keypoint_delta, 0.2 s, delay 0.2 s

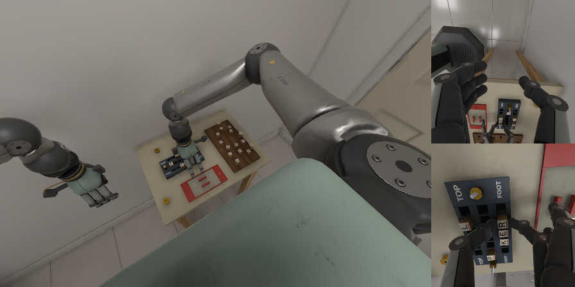R -119 661 353, 2 100 -2, 52 -3 -85, 15, tips 0 -18 144, 23 78 145, 0 15 146, -23 77 145. L -387 555 179, 0 100 0, -52 0 86, 52, tips 0 35 145, 23 -34 147, 0 -34 147, -23 -34 147. Base. Head -31 56. Camera 1504, 0 83 56, 100 0 0

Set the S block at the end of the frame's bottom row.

R500500500497500505503500495t500497500i500508496m500502500r500508496 L500500500502500496497500504t500499500i500500500m500500500r500500500 B500500500
